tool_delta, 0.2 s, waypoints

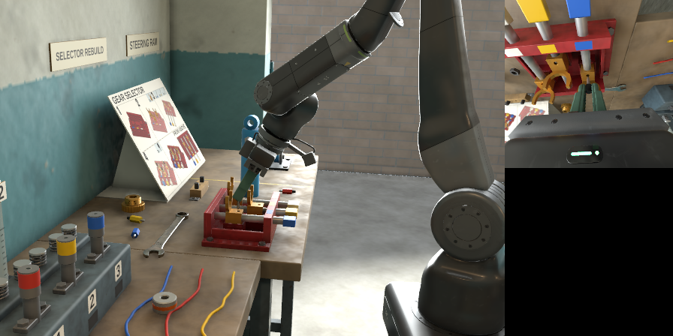R -15 373 1151, -47 88 7, -15 0 -99, 11. Base. Camera 477, 1 27 96, 100 -3 0

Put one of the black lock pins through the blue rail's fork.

R502499506499501500489 B500500500
